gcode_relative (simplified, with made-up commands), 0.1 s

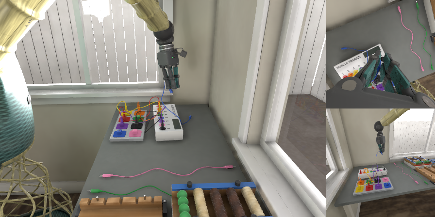R 775 -112 270, 9 -18 -98, -87 -50 1, 11. Camera 391 -962 574, 34 85 -41, 93 -38 -2

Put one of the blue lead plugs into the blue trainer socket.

G91 G1 X1.2 Y20.7 Z-1.7 A4.2 B2.5 C4.9 S0.0
